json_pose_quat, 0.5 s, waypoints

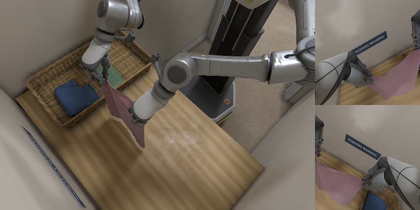R 813 54 373, -2 14 -99, 99 13 0, 0, tips 17 42 136, 27 54 136, 6 51 135, -11 51 132. L 787 246 372, 2 -14 -99, -99 -13 0, 0, tips 17 -40 136, 24 -54 136, 6 -52 136, -11 -51 131. Base. Camera 967 524 1089, -31 -34 -89, -80 59 6
{"right": {"position": [0.813, 0.054, 0.373], "rotation": [0.053, -0.658, -0.750, -0.046], "gripper": 0.000, "thumb": [0.017, 0.042, 0.136], "index": [0.027, 0.054, 0.136], "middle": [0.006, 0.051, 0.135], "ring": [-0.011, 0.051, 0.132]}, "left": {"position": [0.787, 0.246, 0.372], "rotation": [0.048, 0.751, -0.657, 0.054], "gripper": 0.000, "thumb": [0.017, -0.040, 0.136], "index": [0.024, -0.054, 0.136], "middle": [0.006, -0.052, 0.136], "ring": [-0.011, -0.051, 0.131]}, "base": [0.000, 0.000, 0.000]}

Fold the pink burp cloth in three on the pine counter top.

{"right": {"thumb": [0.020, 0.064, 0.128], "index": [0.022, 0.041, 0.131], "middle": [0.006, 0.045, 0.132]}, "left": {"thumb": [0.020, -0.063, 0.127], "index": [0.022, -0.042, 0.131], "middle": [0.006, -0.046, 0.132], "ring": [-0.011, -0.052, 0.131]}}
